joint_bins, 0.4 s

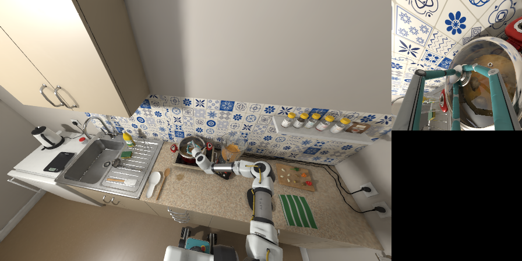R joints 93 15 -126 94 1 -43 -66, 734 161 1121, 79 43 -43, -37 -22 -90, 26, tips 0 -9 195, 21 10 200, -23 10 199. Torso joints 508. Base. Camera 57 8 2033, 67 11 -73, 16 -99 0

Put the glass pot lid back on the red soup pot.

132 134 127 142 128 121 128 58 128 118 130 134 133 128 122 132 128 128 128 128 128
